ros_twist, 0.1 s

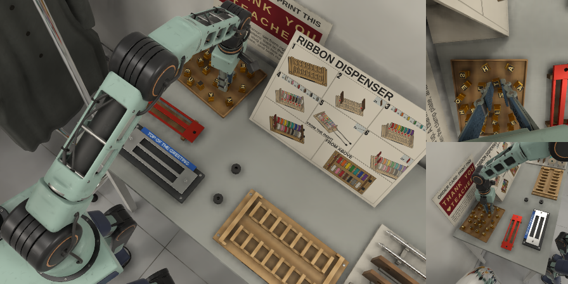R 614 186 41, 0 1 -100, -90 -44 0, 22. Camera 172 -299 1129, 25 30 -92, 81 -59 3

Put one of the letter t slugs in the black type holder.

twist: {linear: {x: 0.001, y: -0.002, z: 0.003}, angular: {x: 0.00, y: 0.00, z: 0.00}}
gripper: {position: 0.009}
